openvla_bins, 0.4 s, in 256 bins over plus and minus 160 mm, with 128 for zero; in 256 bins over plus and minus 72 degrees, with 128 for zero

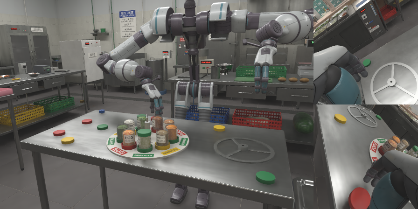R -7 46 1403, 3 97 25, 39 22 -89, 71, tips 21 12 153, 30 103 154, 5 104 154. L 435 -75 1014, 2 97 25, 37 -24 90, 75, tips 21 -10 153, 30 -106 155, 6 -106 155. Base. Camera 445, -3 -97 -25

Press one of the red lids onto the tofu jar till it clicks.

129 145 132 128 128 128 122 128 132 128 128 123 128 128 123 128 128 128 128 128 128 128 162 128 128 128 128 128 128 128 128 128 128 128 128
